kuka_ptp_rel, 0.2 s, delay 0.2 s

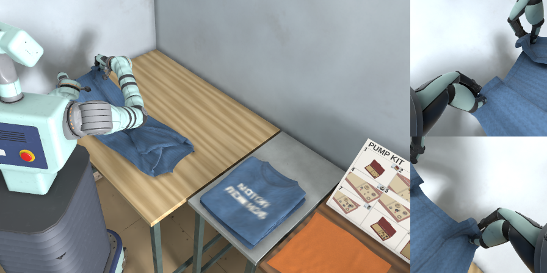R joints 51 21 -21 74 83 -52 -21, 641 -23 165, 32 44 -84, 49 68 55, 1, tips 13 30 105, 19 44 106, 1 43 107. L joints 39 3 -45 106 14 -154 128, 482 78 165, 42 34 -84, -65 -53 -54, 1, tips 15 -36 102, 19 -50 106, 3 -49 105. Torso joints 259. Base. Camera -789 -654 1174, 72 5 -69, 12 -99 5

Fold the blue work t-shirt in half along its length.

R: PTP_REL {A1 1.18, A2 -0.60, A3 1.38, A4 -1.46, A5 1.59, A6 1.41, A7 -2.56}
R: GRIP(0.0)
L: PTP_REL {A1 2.76, A2 1.74, A3 -0.08, A4 0.02, A5 2.22, A6 -1.17, A7 0.69}
L: GRIP(0.0)
